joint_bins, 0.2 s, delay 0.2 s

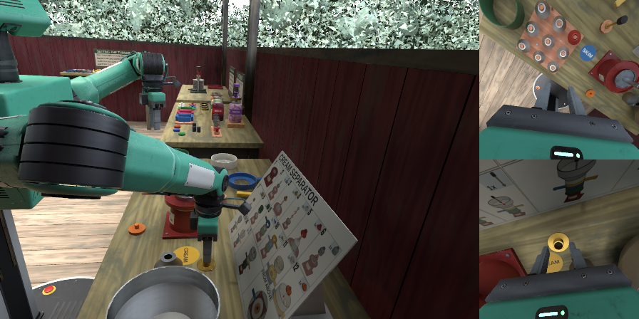R joints 108 35 -126 106 -82 62 -112, 559 -184 34, -1 -1 -100, -7 -100 1, 41. L joints 120 58 -96 134 115 -94 102, 380 229 263, 0 0 -100, 44 -90 0, 35. Torso joints 500. Base. Camera 533 -791 537, 15 92 -37, 99 -13 6

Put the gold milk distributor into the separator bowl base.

127 128 127 128 126 127 129 95 128 128 128 128 128 128 128 81 128 128 128 128
